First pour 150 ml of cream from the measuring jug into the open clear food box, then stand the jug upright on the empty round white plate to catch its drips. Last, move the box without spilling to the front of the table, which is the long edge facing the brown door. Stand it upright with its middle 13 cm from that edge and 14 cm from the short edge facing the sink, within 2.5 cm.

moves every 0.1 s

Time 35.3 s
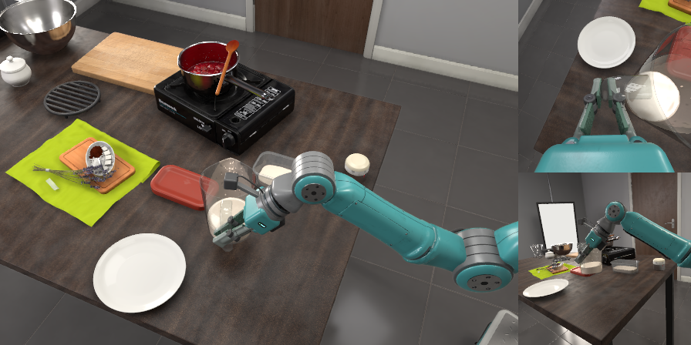C547 R480690385428569495499505600009

R463501477511487500500
R461502476508486500500
R460504475505486501500
R460507476503488501500
R461510476502489501500
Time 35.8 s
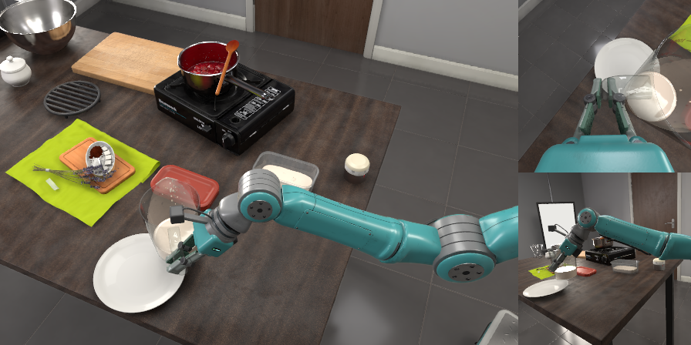C547 R458694371430570484474496597009

R464513477501491500500
R468515480501494500500
R475514485501497501500
R482512489501499501500
R490510494
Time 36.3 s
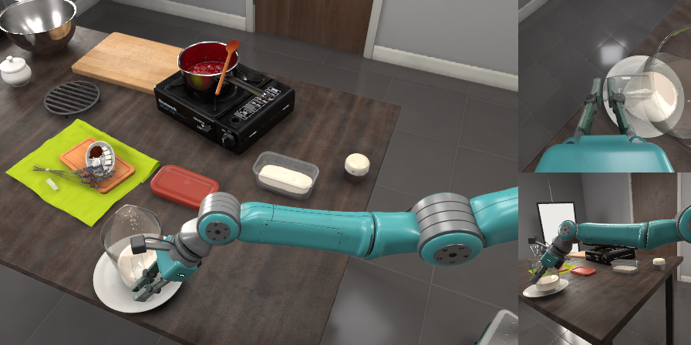C547 R443703362432570478466496594009

R496506497
R500502500
R501500500
hold
hold
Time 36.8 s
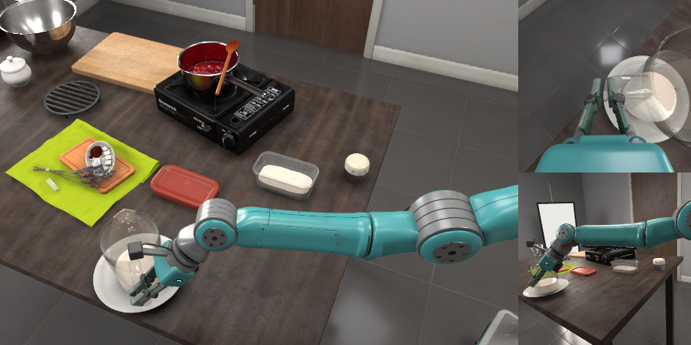C547 R442705362431570479466495594009

hold
hold
R502498501
hold
hold
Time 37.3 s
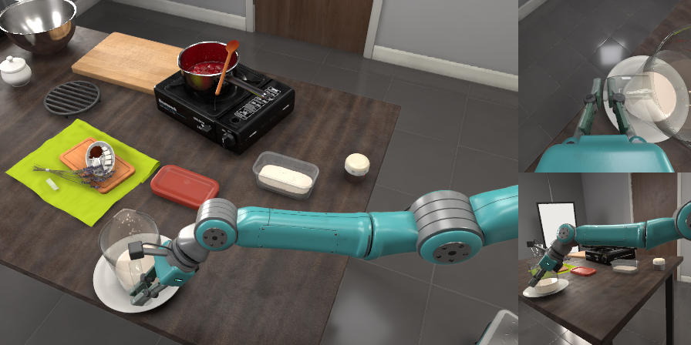C547 R442705362431570479466495594009

R502498501
hold
hold
R501499500500500500520
hold
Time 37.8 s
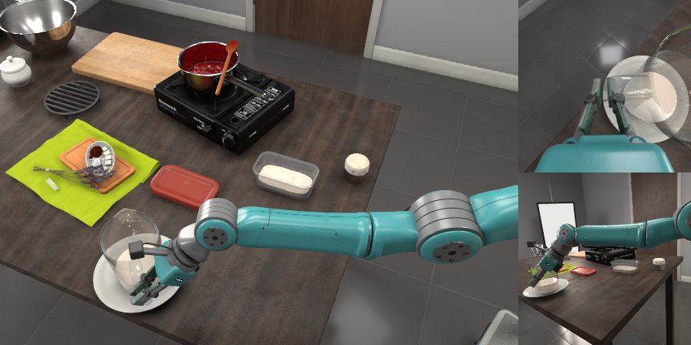C547 R442705362431569479466495594009

hold
hold
R502498500
hold
hold
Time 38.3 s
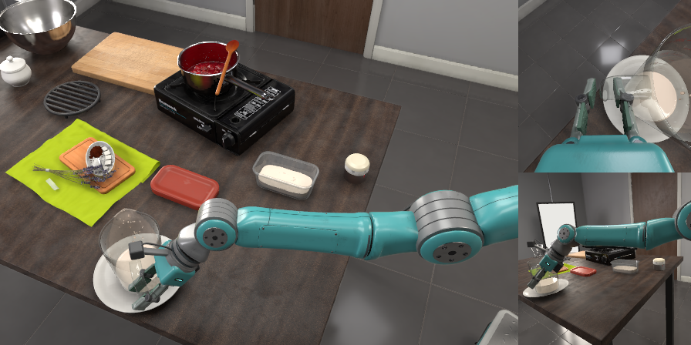C547 R442705362431570479466495594029

hold
hold
hold
hold
R501497499
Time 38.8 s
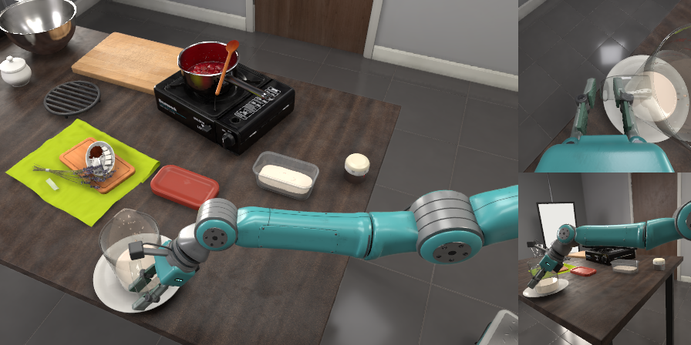C547 R442705362431570479466495594029

hold
hold
hold
R504496501
R508492502
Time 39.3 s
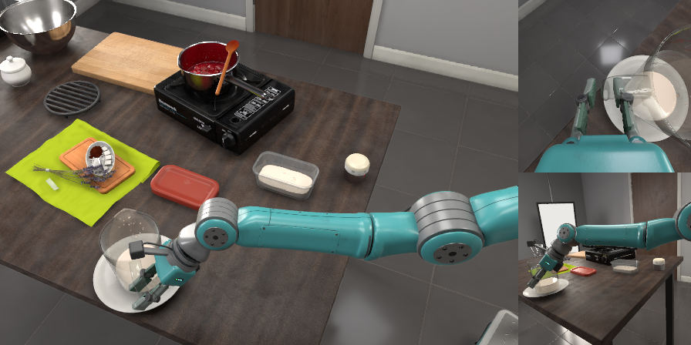C547 R443704362432570479466495594029

R512487504
R517482505
R524481507500501500500
R531481510499502500540
R537485513499504500540
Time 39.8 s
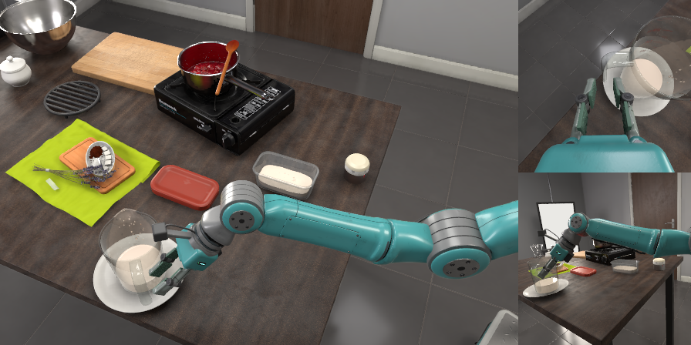C547 R455696367431570480468496595029

R540490517500506499540
R541496523500508499540
R541500529499509499540
R539502534499510499540
R536502538499510498533
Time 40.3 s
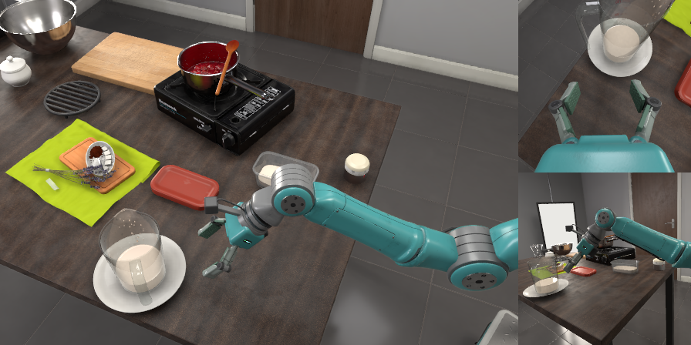C547 R476695381430571491484497599088

R534502541499510498500
R532502543500511499500
R531502544500511499500
R530503544499510498500
R530503544499510498500
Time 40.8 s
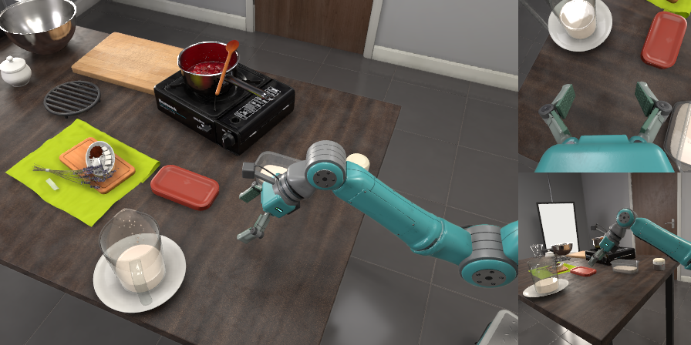C547 R493697405431572503503499600096

R530503544500510499500
R530502544500511499500
R530503544500511498500
R529504544500510499500
R529506544500510499500
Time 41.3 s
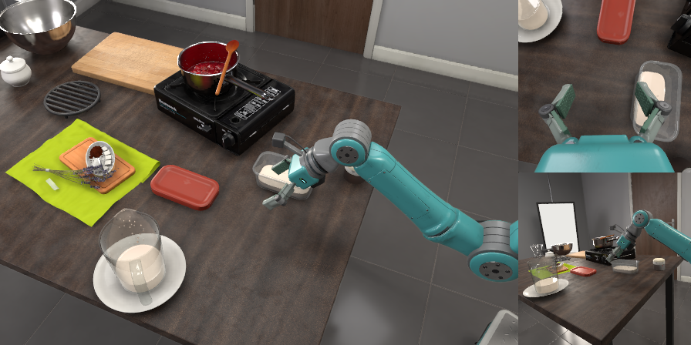C547 R509700429434574515522499598096

R529507543500511498500
R527508541500510498500
R524509536499509499500
R519509530499508500500
R513506520500505500500
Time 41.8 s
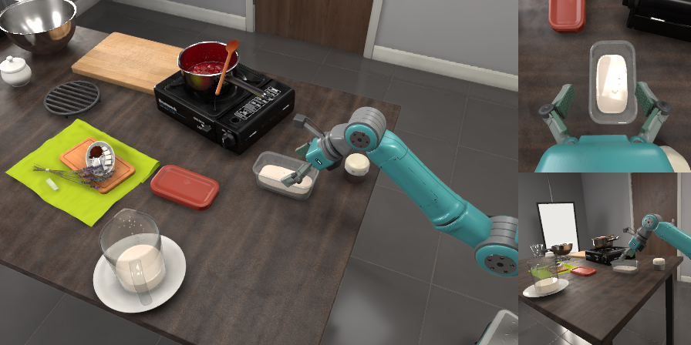C547 R521705449439575524538500593096

R508504512500503499500
R504501505
R502499501
hold
hold
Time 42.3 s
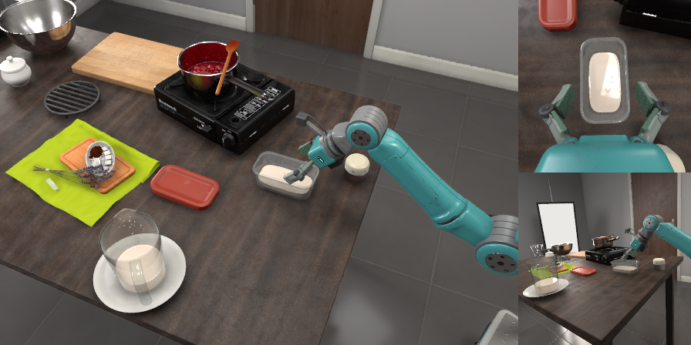C547 R522706451440576525539500592096

hold
hold
hold
R500499499
hold
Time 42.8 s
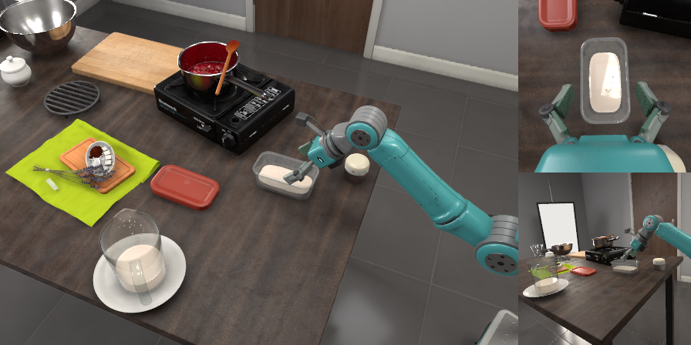C547 R522706450440576525539500592096

R500499499
hold
hold
R499501500
R497504501
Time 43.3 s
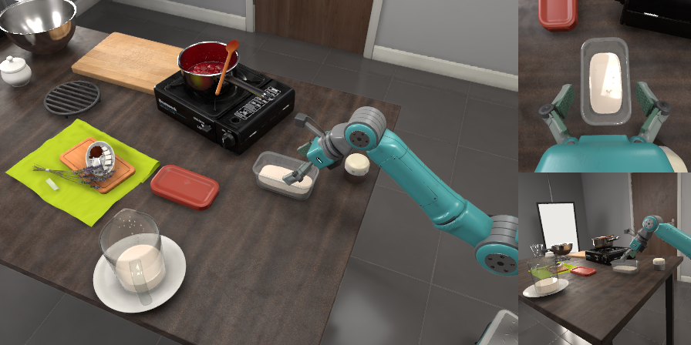C547 R521707450440576525539500592096

R495507502501501501500
R492510503
R491511503
R491511504
R492510504
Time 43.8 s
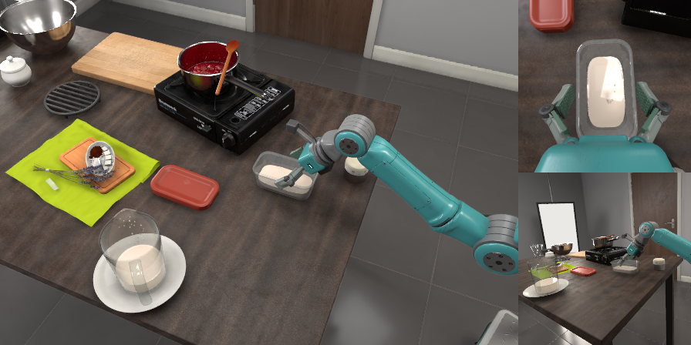C547 R517713452440575527540500592096

R493508503
R495505502
R497503501
hold
hold
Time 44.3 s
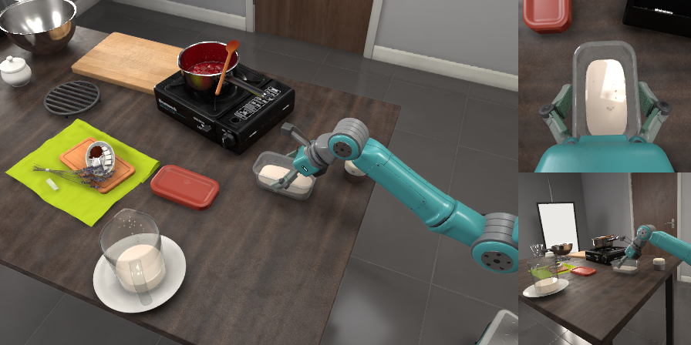C547 R514716453440575527540500592096

R501498500500500500488
hold
hold
R501499499
hold
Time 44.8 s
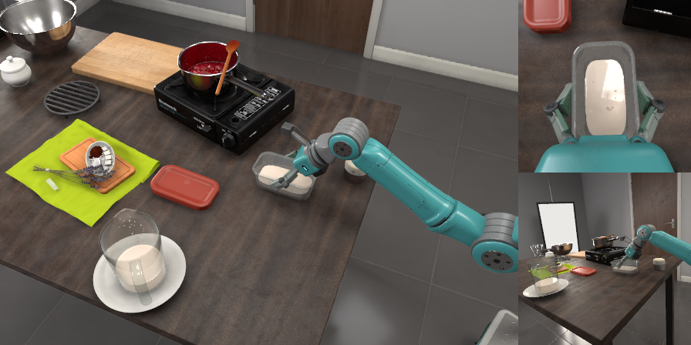C547 R514715453440575527540500592089

hold
hold
R501499499500500500492
hold
hold
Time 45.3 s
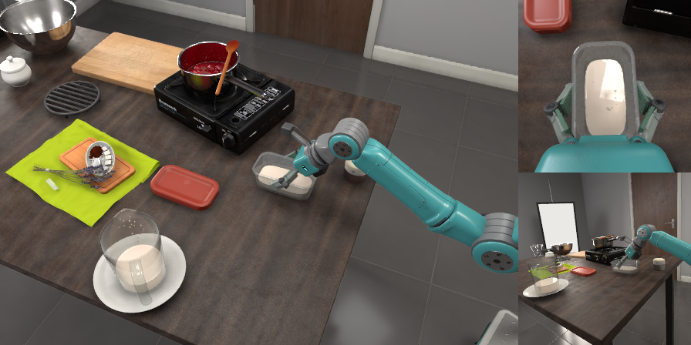C547 R514715453440575527540500592089

R501498501
R502497502
R504494505
R507491509
R510487513
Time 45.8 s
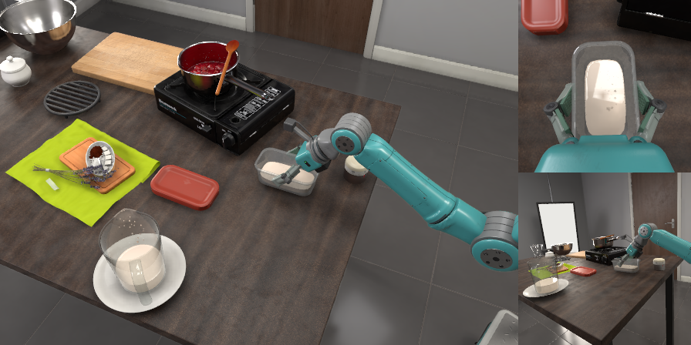C547 R516713456440575527540500592089

R513485517
R517482522
R520481527
R522482530
R525483533
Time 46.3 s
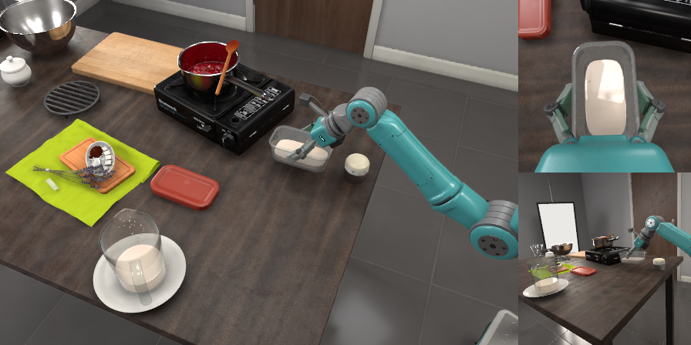C547 R526705470440575526540500592089

R526485535
R527488536
R528492537
R528495537
R528498537500500500500
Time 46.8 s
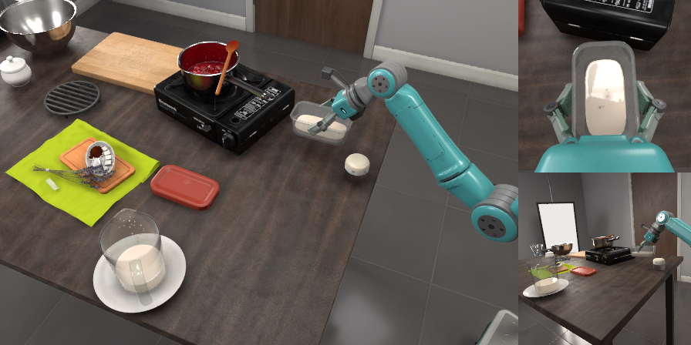C547 R541701491440575526540500592089

R528502536
R528506535
R527508535500500500500
R526511533
R524513530
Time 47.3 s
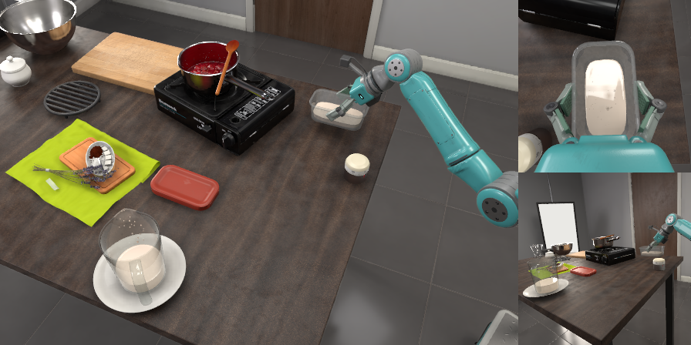C547 R555706510439575526539500592089

R520515525
R517515521
R513513516
R510510511
R507507507
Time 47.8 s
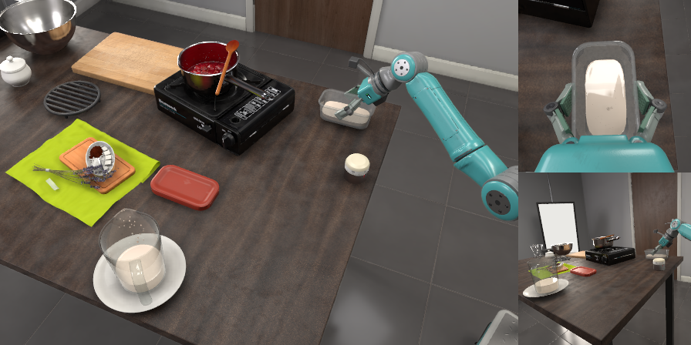C547 R562714520440575526540500592089

R503505503
R501502501
R501500499
R501500499
hold
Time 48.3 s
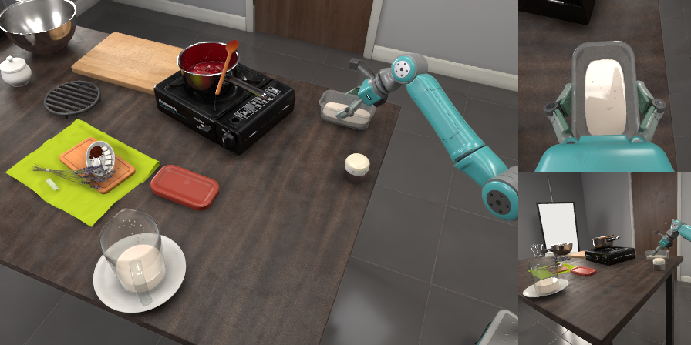C547 R563715520440575526540500592089

hold
R501500499499500500510
hold
hold
hold
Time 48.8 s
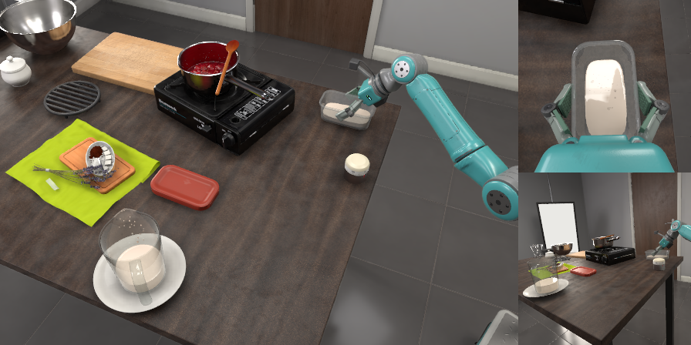C547 R563716520440575526540500592095

R500499499
hold
R501498499
R503496498
R506492497
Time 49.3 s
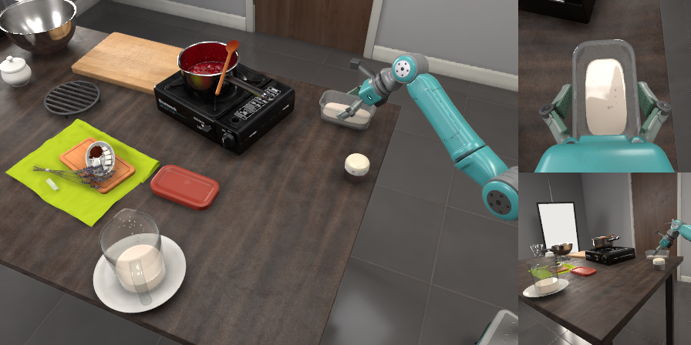C547 R563715520440575526540500592096

R509488496
R513483494
R516479493
R519475492
R521473490
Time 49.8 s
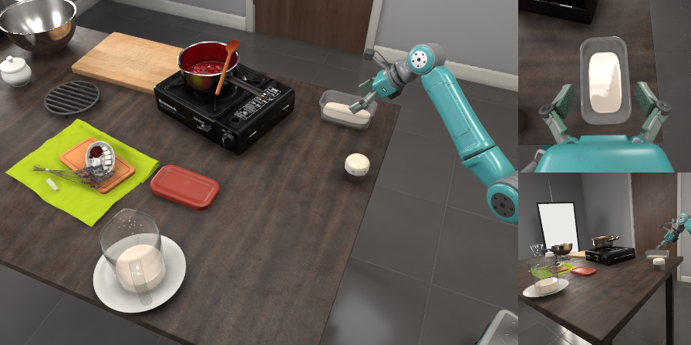C547 R572705517440575526540500592096

R520473490
R518477492
R514482494
R509488496
R505493497
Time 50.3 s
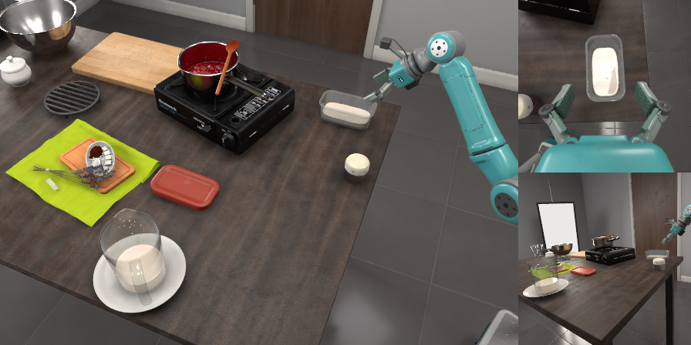C547 R579695513440575526540500592096

hold
R501498499
hold
hold
hold
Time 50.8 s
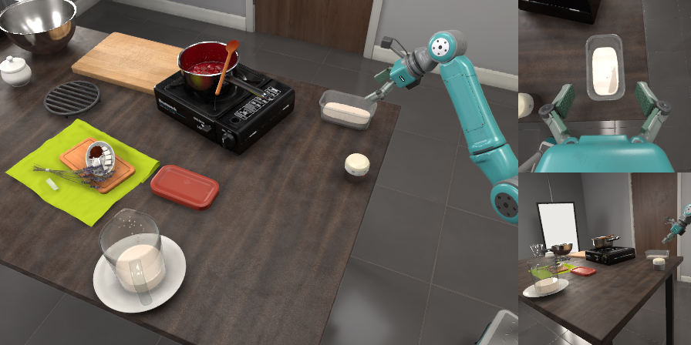C547 R579695513440575526540500592096

hold
hold
hold
hold
hold
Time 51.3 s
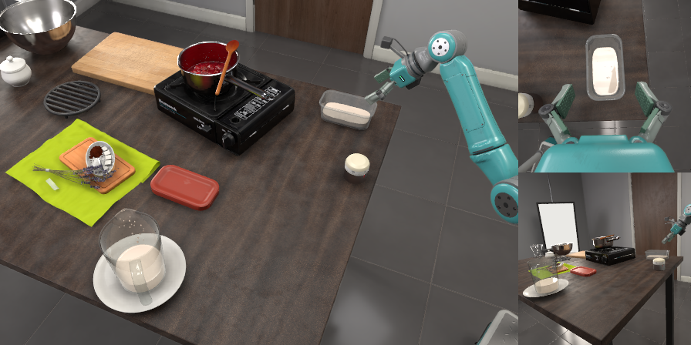C547 R579695513440575526540500592096

hold
hold
hold
hold
hold
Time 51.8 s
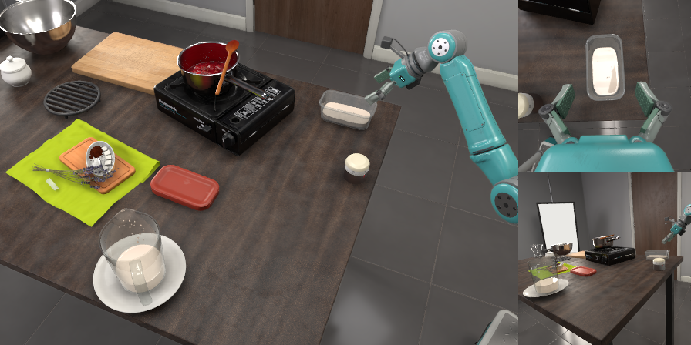C547 R579695513440575526540500592096

done
